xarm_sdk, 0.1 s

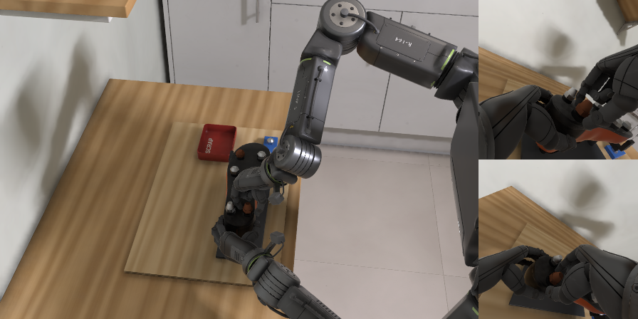R 515 -63 151, -1 1 -100, 94 -33 -1, 15, tips 12 20 104, 13 59 105, 5 36 61, -8 33 54, -18 32 49. L 533 -58 107, -1 -97 -26, -100 1 0, 59, tips 13 -4 105, 18 -77 106, 4 -76 105, -10 -74 102, -23 -73 92. Base. Camera 408 816 1118, 10 -72 -68, -99 -14 0
right.set_servo_cartesian([514.6, -62.9, 151.1, -179.4, -0.1, 70.7])
right.set_gripper_position(157)
right.move_thumb(12.3, 20.0, 104.3)
right.move_index(12.9, 58.8, 105.2)
right.move_middle(5.3, 36.1, 61.3)
right.move_ring(-8.2, 33.2, 54.0)
right.move_little(-17.6, 32.4, 49.2)
left.set_servo_cartesian([532.6, -58.5, 106.6, 179.8, -75.0, -90.2])
left.set_gripper_position(627)
left.move_thumb(13.1, -4.4, 104.6)
left.move_index(17.7, -76.9, 105.6)
left.move_middle(3.6, -76.0, 105.2)
left.move_ring(-10.3, -74.4, 102.2)
left.move_little(-23.2, -72.7, 92.4)
base.move(0.0, 0.0, 0.0)

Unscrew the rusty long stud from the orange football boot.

right.set_servo_cartesian([515.2, -63.5, 152.3, -180.0, 0.6, 35.4])
right.set_gripper_position(162)
right.move_thumb(12.4, 19.7, 104.3)
right.move_index(12.8, 58.4, 105.2)
right.move_middle(5.2, 36.0, 61.5)
right.move_ring(-8.2, 33.4, 54.5)
right.move_little(-17.4, 32.4, 49.8)
left.set_servo_cartesian([532.5, -58.2, 106.8, 179.9, -75.0, -90.3])
left.set_gripper_position(468)
left.move_thumb(14.4, -35.5, 99.6)
left.move_index(17.0, -60.5, 104.8)
left.move_middle(3.8, -65.5, 103.9)
left.move_ring(-9.8, -69.9, 102.1)
left.move_little(-23.6, -73.7, 91.6)
base.move(-0.2, -0.1, 0.0)
